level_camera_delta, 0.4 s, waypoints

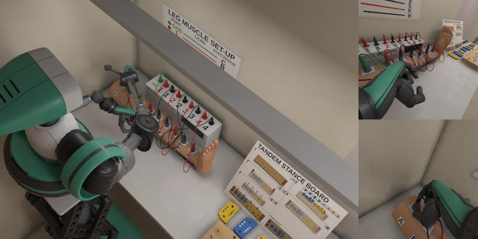R -186 1444 1249, -33 93 16, 27 -7 96, 1, tips 18 34 106, 19 56 110, 7 45 63, -10 43 56, -22 41 51. L -116 1467 975, 29 71 -64, -91 0 -42, 12, tips 17 -28 106, 18 -66 108, 7 -43 74, -10 -40 66, -21 -39 60. Base. Camera 2420, 5 81 58, 100 -6 0

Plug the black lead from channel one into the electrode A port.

R500504500499500500499t503521487i506476481m500500500r500500501l501499501 L500501503500500500500i500500500m500499500r500500500l500500500 B500500500
